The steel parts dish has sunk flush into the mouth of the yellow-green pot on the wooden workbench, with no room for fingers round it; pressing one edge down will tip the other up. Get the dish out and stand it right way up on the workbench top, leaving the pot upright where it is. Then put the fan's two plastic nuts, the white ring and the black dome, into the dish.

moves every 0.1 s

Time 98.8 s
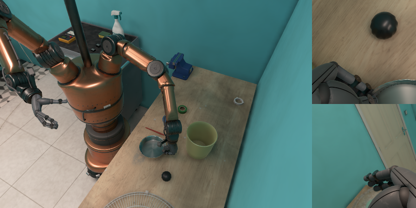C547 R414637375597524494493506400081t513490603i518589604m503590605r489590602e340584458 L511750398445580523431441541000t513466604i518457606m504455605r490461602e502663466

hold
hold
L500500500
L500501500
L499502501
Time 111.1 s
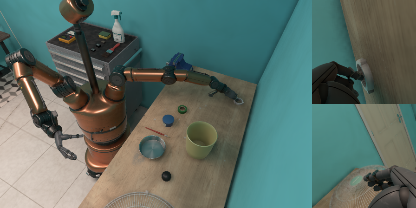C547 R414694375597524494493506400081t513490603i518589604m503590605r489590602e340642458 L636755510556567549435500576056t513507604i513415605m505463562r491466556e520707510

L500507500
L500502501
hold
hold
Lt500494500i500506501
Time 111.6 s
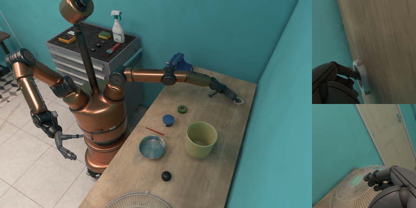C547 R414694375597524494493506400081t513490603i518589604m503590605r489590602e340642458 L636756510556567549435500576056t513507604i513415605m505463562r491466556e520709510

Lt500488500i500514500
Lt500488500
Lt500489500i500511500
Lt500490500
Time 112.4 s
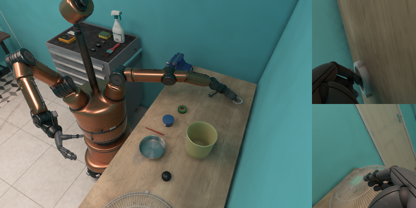C547 R414694375597524494493506400081t513490603i518589604m503590605r489590602e340642458 L636756510556567549435500576028t513489605i513434605m505463562r491466556e520709510

Lt500499500i500502500m500501500r501500500
Lt500494499i500508499m500500499r500500499
Lt500495500i500505500m500500501r500500501
hold
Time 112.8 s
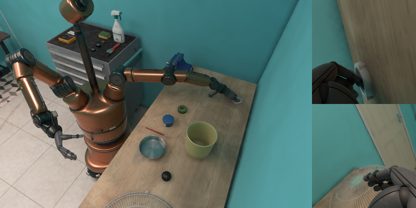C547 R414694375597524494493506400081t513490603i518589604m503590605r489590602e340642458 L636756510556567549435500576019t513484604i513440605m505463562r492466555e520709510

Lt500496500i500503500m500500501
Lt500496500i500504500
Lt500495500i500504500
Lt500496500i500504500
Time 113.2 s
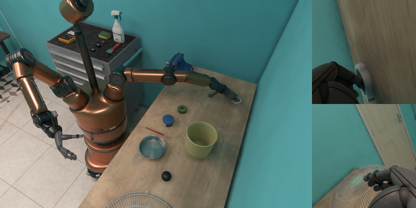C547 R414694375597524494493506400081t513490603i518589604m503590605r489590602e340642458 L636756510556567549435500576013t513479605i513444605m505463563r492466556e520709510

Lt500495500i500504500
Lt500496500i500504500
Lt500496500i500504500
Lt499495500i500505500
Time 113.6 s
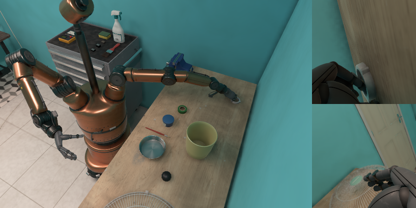C547 R414694375597524494493506400081t513490603i518589604m503590605r489590602e340642458 L636756510556567549435500576006t513474605i513448605m505463563r492466556e520709510

Lt499495500i500505500
Lt500495500i501505500
Lt500495500i501505500
Lt501497499i501504499r500500499
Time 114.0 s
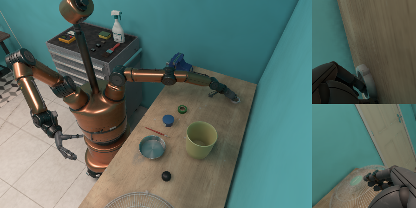C547 R414694375597524494493506400081t513490603i518589604m503590605r489590602e340642458 L636756510556567549435500576000t512470605i514452606m505463563r492466556e520709510

Lt501492497i501508497m500500498r500500498
Lt502487495i502512494m500500497r500500497
Lt501487495i502512495
Lt501486495i502513495m500500497r500500498
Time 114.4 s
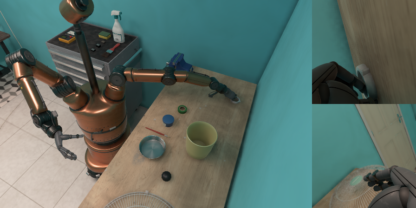C547 R414694375597524494493506400081t513490603i518589604m503590605r489590602e340642458 L636756510556567549435500576000t513469604i514453605m505463560r492466553e520709510

Lm500500497r500500498
Lt501487496r500500498
Lm500500497r500500498
hold
L499498500m500500497r500500498
L495488500
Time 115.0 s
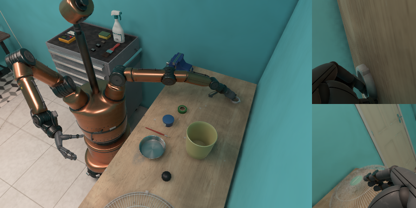C547 R414694375597524494493506400081t513490603i518589604m503590605r489590602e340642458 L636756510556567549435500576000t513469605i514453605m505463555r492466550e520708510

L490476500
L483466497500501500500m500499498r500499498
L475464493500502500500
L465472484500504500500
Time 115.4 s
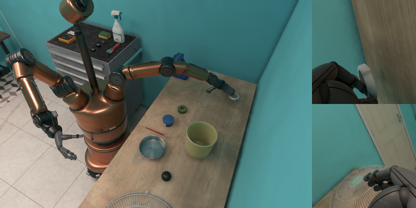C547 R414694375597524494493506400081t513490603i518589604m503590605r489590602e340642458 L629743509557566548436500576000t512469605i514453605m505462553r492465548e516687510

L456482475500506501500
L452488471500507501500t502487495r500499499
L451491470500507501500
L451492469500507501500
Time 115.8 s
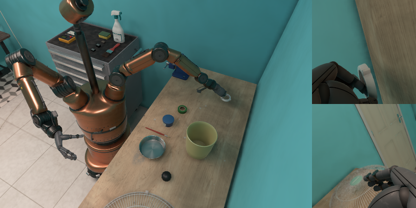C547 R414694375597524494493506400081t513490603i518589604m503590605r489590602e340642458 L610737497561566543443500582000t512469604i514453606m505462553r492464547e505665515

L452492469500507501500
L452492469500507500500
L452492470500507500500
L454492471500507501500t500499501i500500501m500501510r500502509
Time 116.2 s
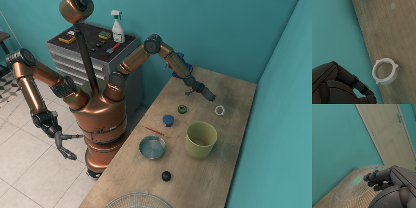C547 R414694375597524494493506400081t513490603i518589604m503590605r489590602e340642458 L589733483566566536452500588000t513465603i514457604m505462553r492464547e494654516

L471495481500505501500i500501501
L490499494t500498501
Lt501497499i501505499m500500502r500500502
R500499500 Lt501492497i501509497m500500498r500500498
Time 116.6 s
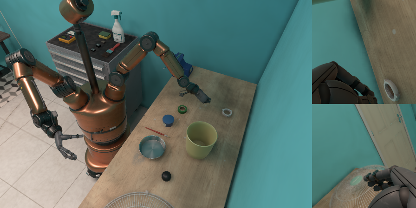C547 R414694375597524494493506400081t513490603i518589604m503590605r489590602e340642458 L582732478567567533456499590000t512466605i514456606m505463562r492466555e490650516

Lt501494498i501506498
Lm500500497r500500497
hold
Lt501497499i500499500m500500499
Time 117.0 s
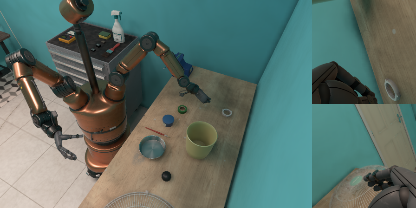C547 R413694375597524494493506400081t513490603i518589604m503590605r489590602e339642458 L582732478567567533456499590000t512466605i514458605m505463559r492466552e491651516

Lt500509502i499487503m500501512r500502506
Lt500525502i499471503m499490532r499499527
Lt500532501i502458500m498464544r498477547
Lt501534497m499453533r498445542
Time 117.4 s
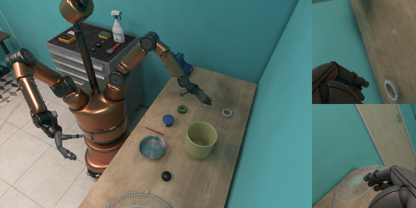C547 R413694375597524494493506400081t513490603i518589604m503590605r489590602e339642458 L582732478567567533456499590044t512492607i514425608m504445599r491458591e491651516

Lt500525496i503479496r499446523
Li502489497
Lt500506498i502494498m500488499r500486498
hold
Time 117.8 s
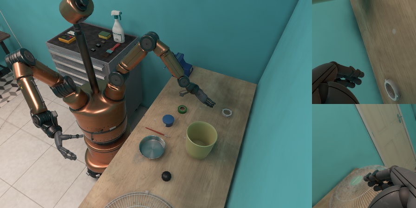C547 R413694375597524494493506400081t513490603i518589604m503590605r489590602e339642458 L582732478567567533456499590081t512510603i517411604m504414606r490411603e491651516

hold
hold
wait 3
L510503500499500502500
L523506500497500504500i500501500r500501500
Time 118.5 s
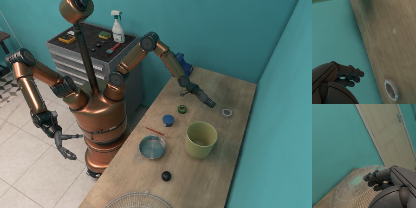C547 R413694375597524494493506400081t513490603i518589604m503590605r489590602e339642458 L583732478566567533456500590081t513510603i518411604m504411605r490410602e492651516

L535510500495500507500
R501500501 L543512500494500509500t500499500
L547513501494501509500
L545513501494501508500
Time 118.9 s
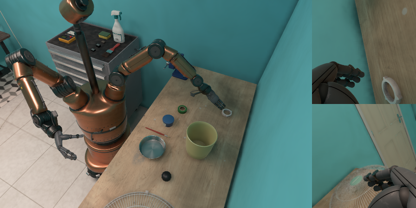C547 R414694375597524494493506400081t513490603i518589604m503590605r489590602e340642458 L600738478557577527457501590081t513510603i518412604m504411605r490411602e503663514

L536510501495500507500
L525506500496500505500
L513501499
hold
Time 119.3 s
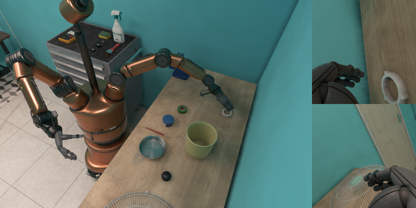C547 R414694375597524494493506400081t513490603i518589604m503590605r489590602e339642458 L612741478551583522457503590081t513509603i518412604m504411605r490411602e511675512

L500499500
hold
hold
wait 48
L504507498
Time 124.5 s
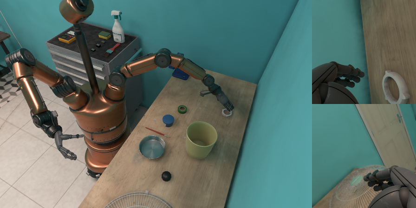C547 R414694375597524494493506400081t513490603i518589604m503590605r489590602e340642458 L612741478552583522457503590081t513509603i518412604m504411605r490411602e511675512

L509514496
L512519494
L512520494
L508518496
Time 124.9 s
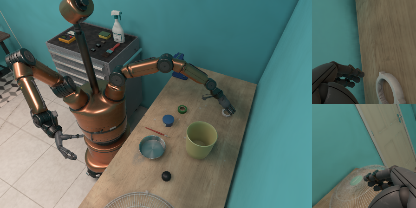C547 R414694375597524494493506400081t513490603i518589604m503590605r489590602e340642458 L616749476551583522457503590081t513509603i518412604m504411605r490411602e515684509

L504516499
L501513500
L500512500
L500507501
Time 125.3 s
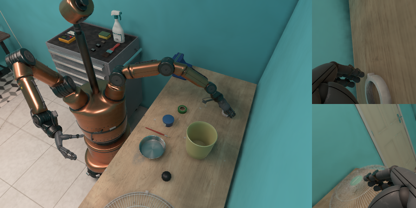C547 R414694375597524494493506400081t513490603i518589604m503590605r489590602e340642458 L617755475552583522457503590081t513509603i518412604m504411605r490411602e516689509

hold
hold
Lt500491501i500507501m500506500r500505500
Lt500482501i500516501m500512500r500511500
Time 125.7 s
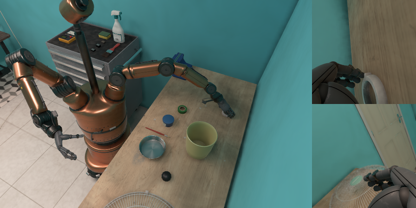C547 R414694375597524494493506400081t513490603i518589604m503590605r489590602e340642458 L617756476552583522457503590077t513505604i518416605m504414605r490414602e517689509

Li500515501m500512500r500511500
Lt500493500i500512500m500512500r500511500
Li500502500m499500500r500508500
Lt501491500i500505500m500499500
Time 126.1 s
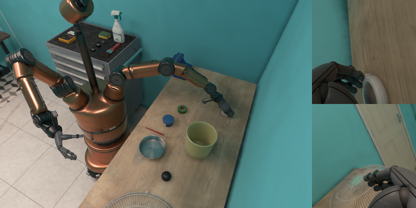C547 R414694375597524494493506400081t513490603i518589604m503590605r489590602e340642458 L617756476552583522457503590060t513497604i518425605m503424605r490427602e517689509

L500500500t501482500i500508501m499500500
Lt501478499i499511500m500504500
Lt501481499i499513500
Lt501481498i499516500m500505500r500502500
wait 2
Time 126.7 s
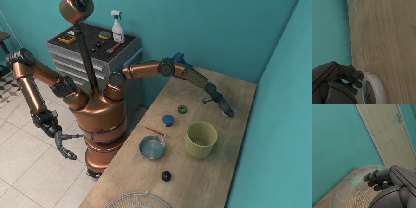C547 R414694375597524494493506400081t513490603i518589604m503590605r489590602e340642458 L617756476552583522457503590056t512493605i518424605m503424605r490430602e517689509

L497488501
L494476501
L488466500
L481464499500502500500
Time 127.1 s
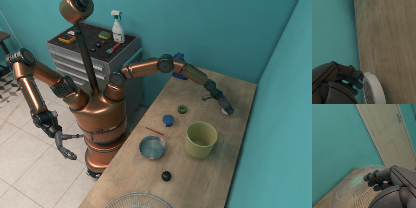C547 R414694375597524494493506400081t513490603i518589604m503590605r489590602e340642458 L615747476552583522457503590055t512492605i518423605m503427605r490430602e514681510

L468470495500504500500
L455480491500506500500
L448486488500508500500
L447489488500508500500
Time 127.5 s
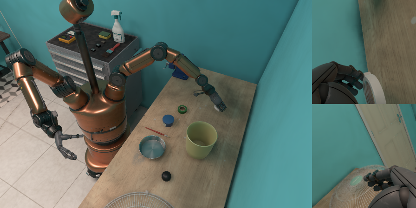C547 R414694375597524494493506400081t513490603i518589604m503590605r489590602e340642458 L597737472554582517465503593055t512492605i518423605m503427605r490430602e504664517

L446491488500508501500
L447491488500508501500t503481498i499517499m501501500
L447491486500509501500
L448492485500509501500
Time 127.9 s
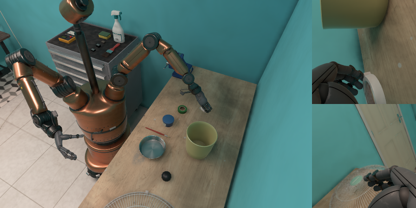C547 R414694375597524494493506400081t513490603i518589604m503590605r489590602e340642458 L574733466555583511476503597055t512493605i518424605m503427605r490430602e493653524

L448494483500508500500
L449494482500508500500
L449495479500509501500
L450496477500509501500
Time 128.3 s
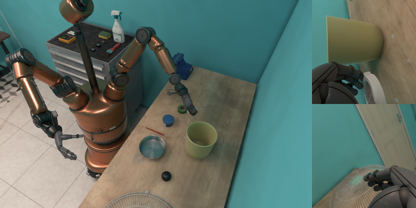C547 R414694375597524494493506400081t513490603i518589604m503590605r489590602e340642458 L552731458556583504489503599055t513493605i518424605m503427605r490430602e484647527

L451497474500508500500e487491498
L452498472500508500500e489493495
L454500471500508500500e491494490
L455501469499508500500
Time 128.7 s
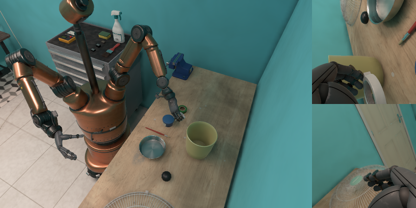C547 R414694375597524494493506400081t513490603i518589604m503590605r489590602e340642458 L531731446556582498501502600055t513493605i518424605m503427605r490430602e479643524

L456502467499508501500
L457502467500508501500
L457503466500508500500
L458504467500508500500e521513487
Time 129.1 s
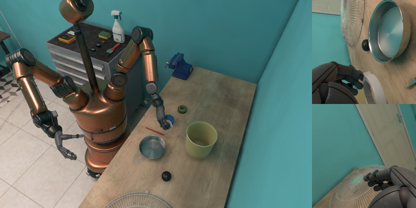C547 R414694375597524494493506400081t513490603i518589604m503590605r489590602e339642458 L512732432555583491512503599055t513493605i518424605m503427605r490430602e481644519

L460505467500507500500
L464506468500506500500
L466508469500505500500
L468509471499504500500e522522472
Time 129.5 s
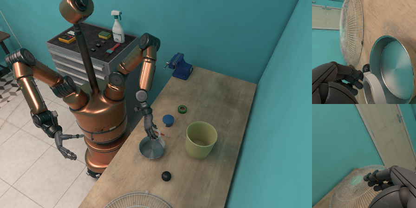C547 R414694375597524494492506400081t513490603i518589604m503590605r489590602e339642458 L496735417554583486521502598055t513493605i518424605m503427605r490430602e492652509

L474507476499503500500e517520475
L481505482500502500500e510515480
L490503491500502500500
hold
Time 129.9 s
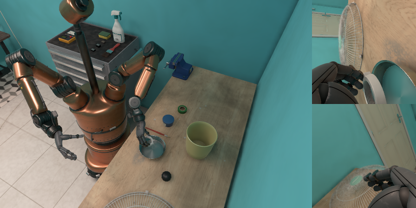C547 R414694375597524494493506400081t513490603i518589604m503590605r489590602e339642458 L487738409554583484525503597055t513493605i518424605m503427605r490430602e497658501

hold
hold
L499511499
L499522499
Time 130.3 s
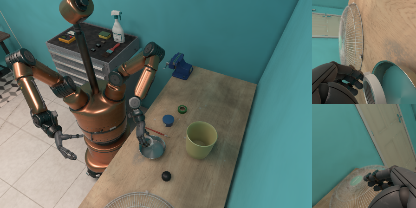C547 R413694375597524494493506400081t513490603i518589604m503590605r489590602e339642458 L487739409554583484525503597055t513493605i518424605m503427605r490430602e498660500

L500526499
L500525500
L498519500e512519491
L498513500
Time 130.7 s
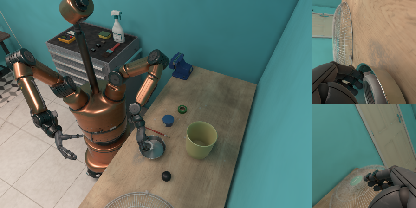C547 R414694375597524494493506400081t513490603i518589604m503590605r489590602e339642458 L487750409554583484525503597055t513493605i518424605m503427605r490430602e503669495

L499506500
hold
hold
hold
Lt502486499i498513500
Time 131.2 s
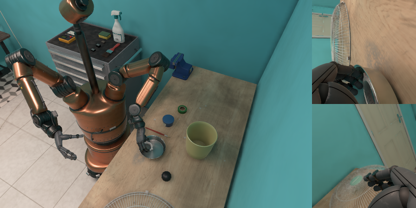C547 R414694375597524494493506400081t513490603i518589604m503590605r489590602e340642458 L487752409554583484525503597055t513493605i518424605m503427605r490430602e504670494

Lt501495500i499504500
Lt500501500i500499500m500499500r500499500
Lt500503500i500497500m500496500r500496500
Lt500505500i500495500m500494500r500494500
